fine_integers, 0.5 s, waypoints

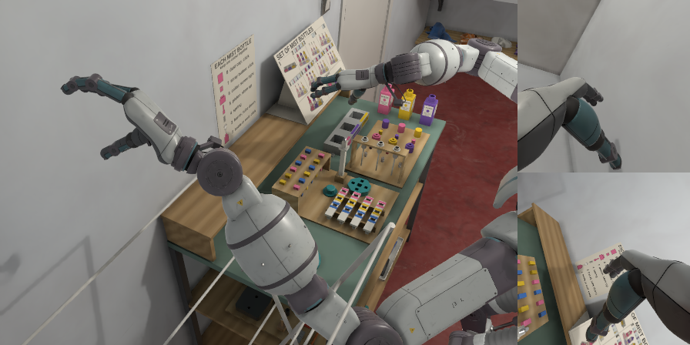R 733 -140 360, 61 -21 -76, 69 61 39, 119, tips 21 -14 152, 33 129 154, 9 130 155. L 866 667 702, 91 37 -18, -20 0 -98, 119, tips 21 14 152, 30 -130 154, 6 -130 154. Camera 232 1080 1158, 42 -63 -65, -85 -53 -4
73281,-14024,35976,11403,21593,1370,11900,2143,-1371,15188,3342,12939,15370,896,13022,15453,86568,66716,70205,-14782,10708,-7984,11900,2140,1353,15193,2994,-12963,15359,583,-13015,15447

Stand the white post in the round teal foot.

68366,-14170,33594,18065,22855,967,11900,2124,-1353,15192,3345,12942,15368,835,13024,15453,86557,66702,70239,-14778,10711,-7987,11900,2137,1349,15194,2996,-12957,15361,584,-13008,15449
